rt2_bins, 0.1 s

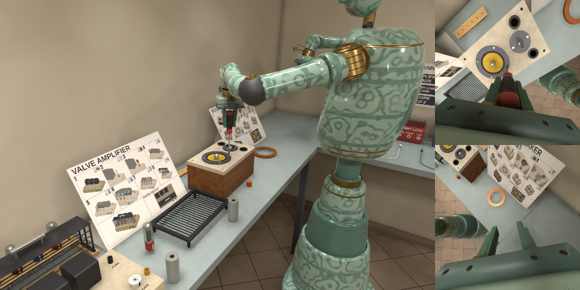R 405 -390 393, 24 38 -89, 83 -55 -1, 40. L 457 249 294, 0 0 -100, -75 -67 0, 29. Base. Camera -181 1318 735, 50 -77 -40, -84 -55 0

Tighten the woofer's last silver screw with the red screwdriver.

0 128 128 128 128 128 128 163 127 129 128 126 127 166 254 128 128 128
